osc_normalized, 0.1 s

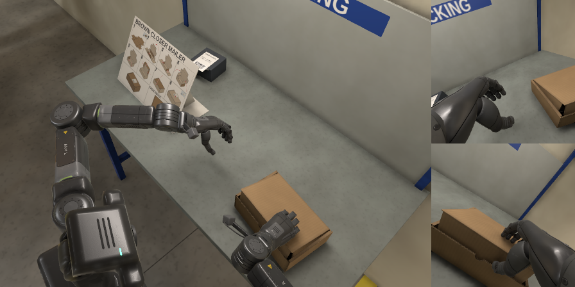R 487 -39 117, 33 16 -93, 94 6 34, 60, tips 14 11 124, 21 86 125, 5 88 125, -12 84 122, -28 83 109. L 497 264 189, 18 -35 -92, -98 -6 -17, 51, tips 15 -14 125, 21 -79 125, 4 -79 125, -12 -80 122, -27 -81 110. Base. Camera 87 -283 1107, 35 49 -80, 82 -58 0

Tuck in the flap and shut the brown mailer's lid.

[-0.014, -0.001, -0.022, -0.011, 0.064, -0.002, -0.21, 0.000, -0.027, 0.000, 0.000, 0.000, 0.000, 0.000, 0.000, 0.000, 0.000, 0.010, 0.000, 0.006, 0.012, 0.000, 0.002, 0.000, -0.001, 0.000, 0.000, 0.000, -0.06, 0.000, 0.000, 0.000, 0.000, 0.000, 0.000, 0.000, 0.000, 0.000, 0.000, 0.000, 0.000, 0.000, 0.000, 0.000, 0.000, 0.000, 0.000]
